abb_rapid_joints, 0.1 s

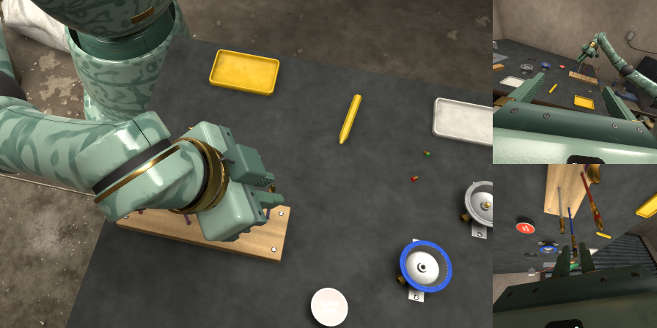R joints 113 19 -53 53 127 -113 -2, 734 -110 142, 17 56 -81, -96 29 0, 18. L joints -49 72 101 141 141 -35 172, 455 259 241, 67 -74 -10, -74 -67 6, 110. Torso joints 104. Camera 861 -238 627, -32 24 -92, 60 80 0
T_ROB_R: MoveAbsJ [113.1,19.0,-52.9,52.6,127.4,-112.6,-2.0], vmax, fine, tool0;
T_ROB_R: g_MoveTo 18.1;
T_ROB_L: MoveAbsJ [-48.7,72.3,101.3,141.1,141.2,-35.1,172.2], vmax, fine, tool0;
T_ROB_L: g_MoveTo 110.0;
Set_torso [104.4];

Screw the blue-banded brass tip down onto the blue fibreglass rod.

T_ROB_R: MoveAbsJ [112.8,25.8,-59.8,73.0,111.8,-99.8,29.8], vmax, fine, tool0;
T_ROB_R: g_MoveTo 11.1;
T_ROB_L: MoveAbsJ [-48.6,72.3,101.2,141.0,141.4,-35.2,172.0], vmax, fine, tool0;
